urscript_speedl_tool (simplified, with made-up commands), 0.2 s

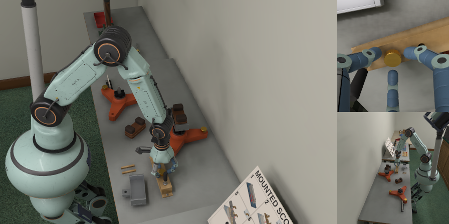R -12 1171 944, 1 100 0, 53 0 85, 39, tips 0 -28 147, 24 13 147, -24 14 146. Base. Camera 1237, 1 67 74, 100 -1 0

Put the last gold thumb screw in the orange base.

speedl(in_tool([0.001, -0.001, 0.020, 0.00, 0.00, 0.00]), a=5)
rq_move(185)
set_thumb([0.000, 0.000, 0.000])
set_index([0.000, 0.000, 0.000])
set_middle([0.000, 0.000, 0.000])
set_base([0.000, 0.000, 0.00])
